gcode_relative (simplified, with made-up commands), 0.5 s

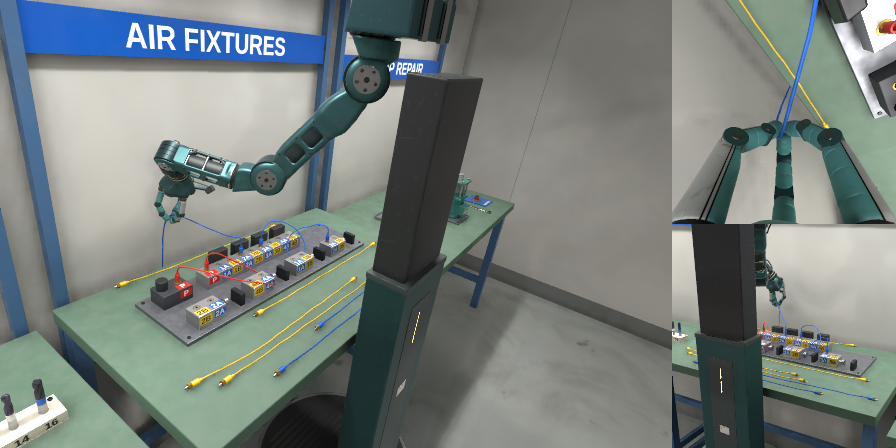R 570 208 174, 26 7 -96, -39 92 -4, 3, tips 0 -10 153, 8 5 153, -9 5 153. Base. Camera -463 875 730, 50 -76 -41, -80 -59 12

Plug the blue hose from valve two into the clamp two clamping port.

G91 G1 X1.2 Y19.5 Z35.6 A-1.4 B0.3 C1.5 S2.8
